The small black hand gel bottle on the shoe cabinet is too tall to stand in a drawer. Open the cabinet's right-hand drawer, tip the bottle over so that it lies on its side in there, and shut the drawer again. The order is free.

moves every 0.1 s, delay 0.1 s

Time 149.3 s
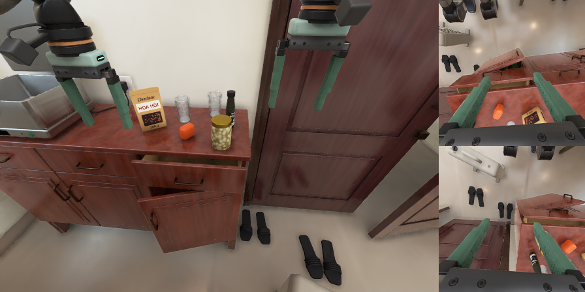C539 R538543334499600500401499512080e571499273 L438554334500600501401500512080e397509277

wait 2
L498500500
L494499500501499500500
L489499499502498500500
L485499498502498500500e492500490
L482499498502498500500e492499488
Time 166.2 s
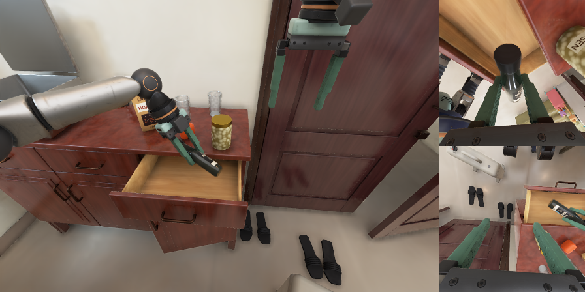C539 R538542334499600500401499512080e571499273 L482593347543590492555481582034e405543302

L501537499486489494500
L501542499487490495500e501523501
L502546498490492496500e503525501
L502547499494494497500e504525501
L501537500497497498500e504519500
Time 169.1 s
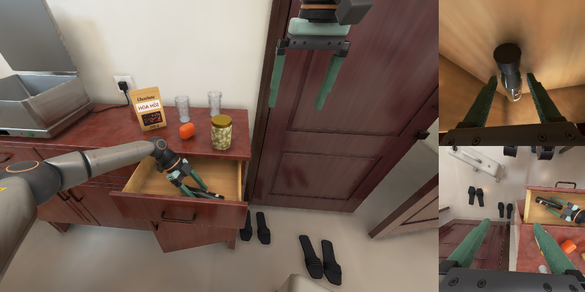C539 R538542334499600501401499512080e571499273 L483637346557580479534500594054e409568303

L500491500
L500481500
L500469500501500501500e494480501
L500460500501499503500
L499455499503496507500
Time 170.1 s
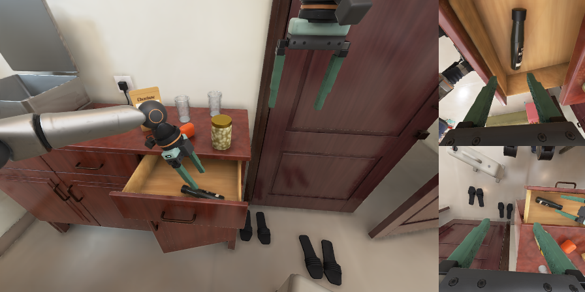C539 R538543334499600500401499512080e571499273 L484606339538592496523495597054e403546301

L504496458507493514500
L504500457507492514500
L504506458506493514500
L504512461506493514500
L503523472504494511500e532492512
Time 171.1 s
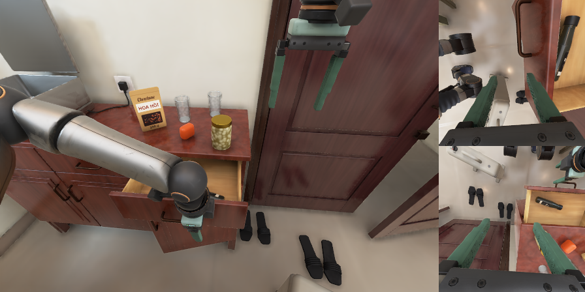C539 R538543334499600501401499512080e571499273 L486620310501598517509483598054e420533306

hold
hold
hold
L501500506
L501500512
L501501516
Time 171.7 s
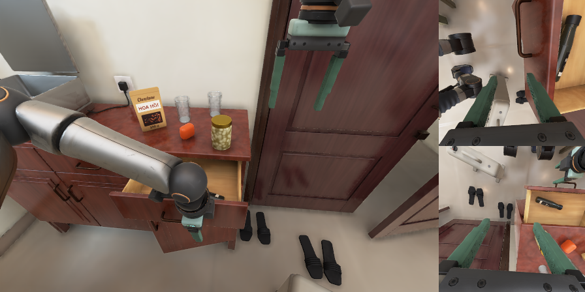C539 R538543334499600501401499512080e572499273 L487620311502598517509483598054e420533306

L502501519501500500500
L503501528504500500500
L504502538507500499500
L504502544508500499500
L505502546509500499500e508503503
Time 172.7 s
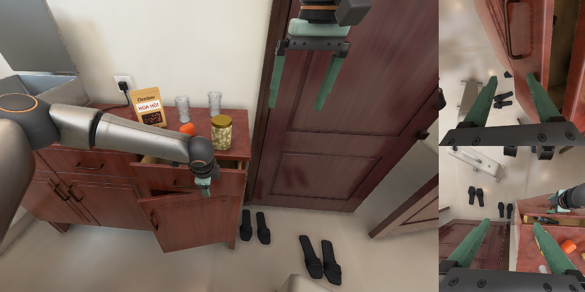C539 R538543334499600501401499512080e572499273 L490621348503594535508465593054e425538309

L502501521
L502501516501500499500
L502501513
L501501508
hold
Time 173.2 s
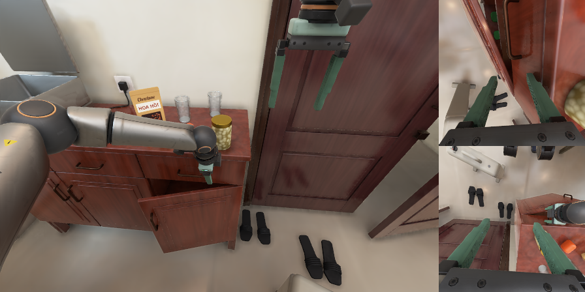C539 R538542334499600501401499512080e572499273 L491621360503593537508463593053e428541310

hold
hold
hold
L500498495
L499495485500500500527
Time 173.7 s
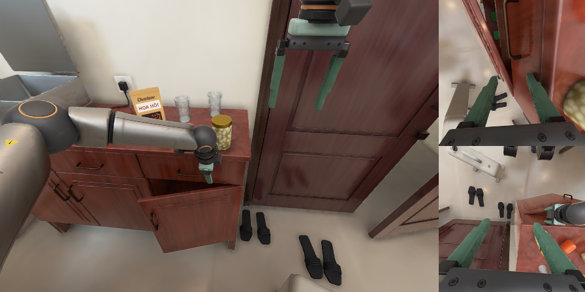C539 R538542334499600501401499512080e572499273 L491621360503593537508463593053e428541310

L497488472
L496481464e487481493
L496476465e487477491
L497475468
L498479476
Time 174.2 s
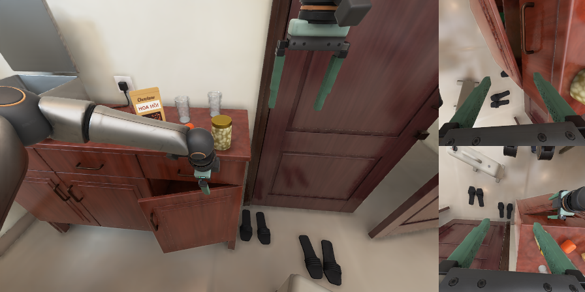C539 R538543334499600500401499512080e571499273 L490612344504593538508462592080e422531306

L499485485
L499493492
L499498497
hold
hold
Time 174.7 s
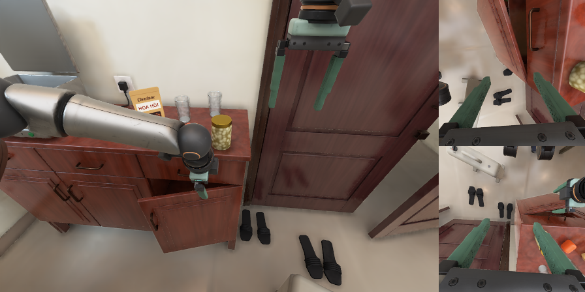C539 R538543334499600500401499512080e571499273 L489607338503593537507463592080e420529305

hold
hold
hold
hold
hold
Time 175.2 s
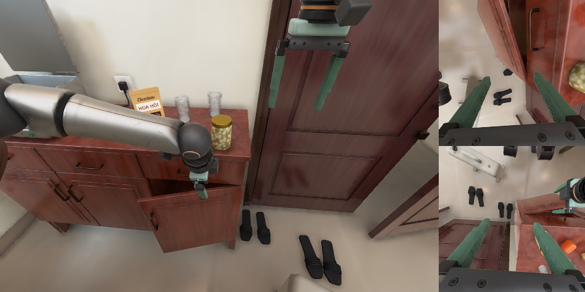C539 R538543334499600501401499512080e571499273 L489607338503593537508463593080e420529305

hold
hold
hold
hold
hold
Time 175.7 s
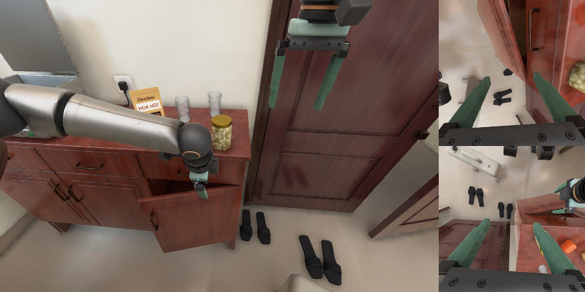C539 R538543334499600501401499512080e571499273 L489607338503593537508463593080e420529305

done
